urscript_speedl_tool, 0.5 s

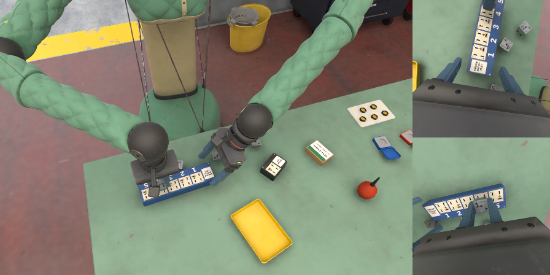R -124 763 382, 0 100 0, -94 0 -34, 28. L 10 782 444, -55 81 -20, -35 0 94, 86. Camera 830, 0 82 58, 100 0 0

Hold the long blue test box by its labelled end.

speedl(in_tool([-0.001, 0.001, 0.016, 0.00, 0.02, 0.00]), a=5) # right
rq_move(255) # right
speedl(in_tool([-0.018, -0.001, 0.045, -0.01, 0.00, -0.01]), a=5) # left
rq_move(82) # left
